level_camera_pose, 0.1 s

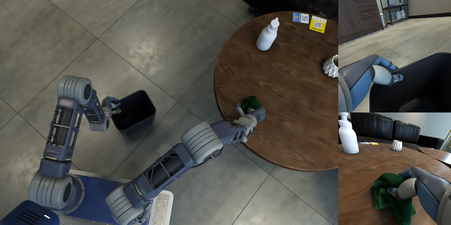R 389 1302 471, -3 77 63, 98 -8 15, 9, tips 11 32 103, 16 51 105, 3 56 107, -11 47 103. L -239 1526 572, 53 79 31, 51 0 -86, 0, tips 13 -32 105, 18 -43 105, 4 -43 106, -10 -43 103. Camera 1779, 2 95 32, 100 -2 0
R597826368497577563598492515009t500500500i500500500m500500500r500500500 L440881393553579531551500414000t500500500i500500500m500500500r500500500

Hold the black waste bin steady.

R597826368497577563599492515000t507534480i500478490m501484493r500498500 Lt502486495i499505499m500505498r500501500
